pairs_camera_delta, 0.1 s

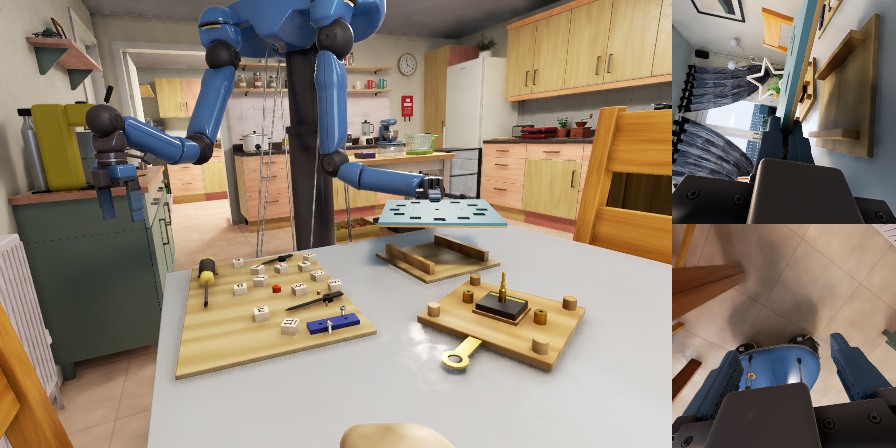R -524 -21 879, 4 97 24, -91 -6 41, 94. L 238 -52 859, -21 25 -95, 5 97 24, 9. Base. Camera 267, -5 -97 -24

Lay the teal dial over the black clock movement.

R: position x=+0 y=+0 z=+0 | L: position x=+0 y=-1 z=+0 rotation rx=-0.5 ry=+0.0 rz=+0.1 grip=-9 | base forward=+4 left=+6 turn_left=+0.0
